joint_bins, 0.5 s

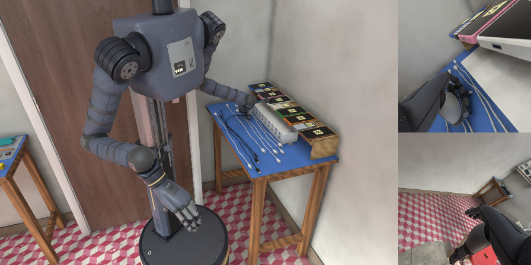R joints -28 13 17 131 29 -71 -14, 340 -300 179, 0 0 -100, 99 17 0, 96, tips 15 -12 123, 21 106 124, 4 106 125, -13 107 122, -28 104 102. L joints -32 13 37 84 -18 -72 111, 50 613 -1, -5 15 -99, 68 -72 -14, 4, tips 20 -34 105, 19 -60 108, 7 -45 63, -10 -43 56, -22 -42 50. Torso joints 897. Base. Camera 752 -673 830, -55 64 -54, 78 62 -5

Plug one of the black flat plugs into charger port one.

128 128 128 128 128 128 128 255 128 128 128 128 128 128 128 128 128 128 128 128 128 128 128 119 128 126 141 136 130 115 28 126 130 129 127 126 128 128 130 137 128 129 134 128 131 134 128 128 128 128
